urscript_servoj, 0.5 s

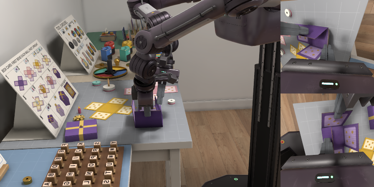R joints 76 31 -93 114 -71 -30 105, 424 -22 82, 29 19 -94, 86 -47 17, 0. L joints 99 21 -124 84 -45 29 -47, 498 32 76, -17 -35 -92, 40 83 -39, 0. Torso joints 741. Base. Camera 916 1004 568, -35 -86 -37, -91 40 -6
servoj([1.3305, 0.5391, -1.6284, 1.9984, -1.2358, -0.5272, 1.8307]) # right
rq_move(255) # right
servoj([1.7261, 0.3692, -2.1555, 1.4676, -0.7841, 0.5029, -0.8211]) # left
rq_move(254) # left
set_torso([0.741])
set_base([0.000, 0.000, 0.0000])

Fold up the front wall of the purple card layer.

servoj([1.3876, 0.6414, -1.6853, 2.1935, -1.2288, -0.4785, 1.9275]) # right
servoj([1.7753, 0.2809, -2.1590, 1.5097, -0.8589, 0.4014, -0.7329]) # left
rq_move(255) # left
